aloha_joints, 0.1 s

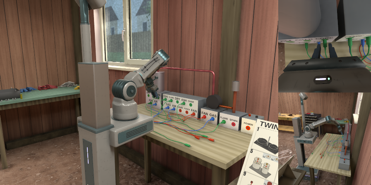R joints 4 61 55 88 91 -57 -90, 674 266 118, 49 -7 -87, -11 -99 2, 26. Torso joints 568. Base. Camera -765 -890 522, 71 67 -19, 68 -73 -2
[0.073, 1.064, 0.958, 1.540, 1.580, -0.988, -1.579, 0.24, 0.568, 0.000, 0.000, 0.000]

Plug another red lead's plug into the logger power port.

[0.096, 1.017, 0.979, 1.634, 1.574, -0.965, -1.564, 0.24, 0.568, 0.000, 0.000, 0.000]
